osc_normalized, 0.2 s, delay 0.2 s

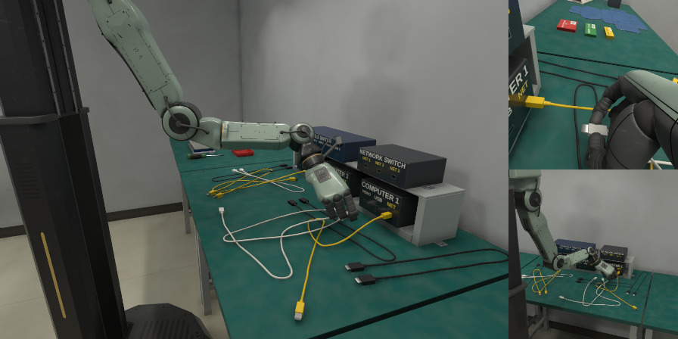R 695 -141 842, 41 0 -91, -2 -100 -1, 0, tips 18 43 128, 27 70 132, 8 54 76, -13 52 67. Base. Camera 392 -838 1211, 6 95 -30, 100 -7 -2

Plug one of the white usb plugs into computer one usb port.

[-0.021, -0.012, 0.001, 0.001, 0.009, -0.014, 1.00, 0.000, -0.008, 0.005, -0.001, 0.007, 0.002, 0.000, 0.000, 0.000, 0.000, 0.000, 0.000, 0.000, 0.000, 0.000]
